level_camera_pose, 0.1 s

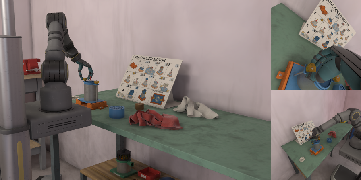R -286 305 1857, -2 100 -1, 95 2 32, 25, tips 13 20 105, 21 57 105, 5 58 105. Base. Camera 463, 0 20 98, 100 -1 0
R429576714498600499595502532025t500500500i500500500m500500500 B500500500

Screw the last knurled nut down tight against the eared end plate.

R428576714499600498563502578029t499498499i500502500m500502500
